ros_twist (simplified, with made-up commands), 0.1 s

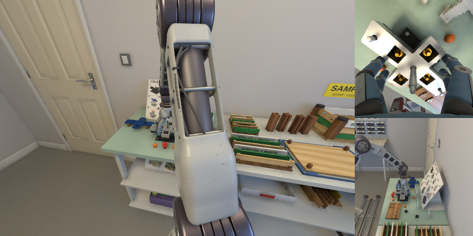R 719 -342 65, 0 1 -100, -33 -94 -1, 119, tips 18 -68 147, 18 67 147, -18 67 147, -18 -68 147. Base. Head -52 31. Camera 295 119 511, 52 -68 -51, -79 -61 0

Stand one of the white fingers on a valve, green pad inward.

twist: {linear: {x: 0.000, y: 0.000, z: 0.000}, angular: {x: 0.00, y: 0.00, z: 0.00}}
gripper: {position: 0.118}
thumb: {thumb_x: 0.000, thumb_y: 0.000, thumb_z: 0.000}
index: {index_x: 0.000, index_y: 0.000, index_z: 0.000}
middle: {middle_x: 0.000, middle_y: 0.000, middle_z: 0.000}
ring: {ring_x: 0.000, ring_y: 0.011, ring_z: -0.005}
cmd_vel: {linear: {x: 0.000, y: 0.000}, angular: {z: 0.00}}
head: {pan: 0.00, tilt: 0.00}
